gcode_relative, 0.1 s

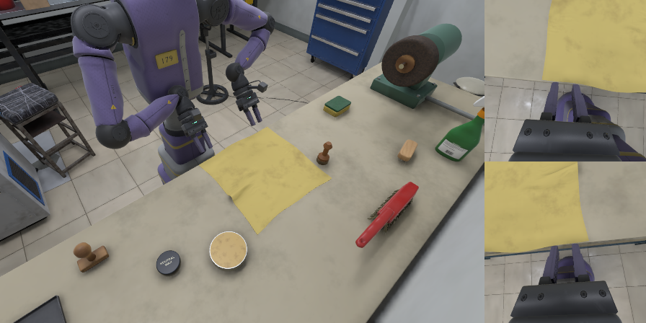R 232 -20 860, 71 0 -71, 0 -100 0, 21. L 236 193 862, 66 0 -75, 0 -100 0, 21. Camera 727 -277 1414, -51 42 -75, 63 77 1

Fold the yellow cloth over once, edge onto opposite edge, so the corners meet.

T1 G91 G1 X6.4 Y-0.1 Z-5.7
T2 G91 G1 X5.9 Y-0.2 Z-5.8 A0.0 B0.3 C0.0 S21.0
